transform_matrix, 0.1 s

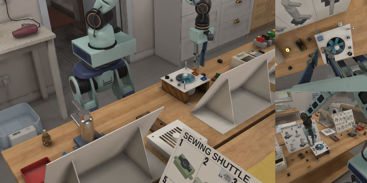R 444 287 139, -1 -1 -100, -3 -100 1, 25. Base. Camera 1465 -778 921, -70 48 -54, 59 81 -5
matrix: 0.999 -0.035 -0.006 0.444 -0.035 -0.999 -0.009 0.287 -0.006 0.009 -1.000 0.139; gripper: 0.025
base: 0.000 0.000 0.000

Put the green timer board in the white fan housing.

matrix: 0.998 0.061 -0.003 0.454 0.061 -0.998 0.000 0.333 -0.003 0.000 -1.000 0.129
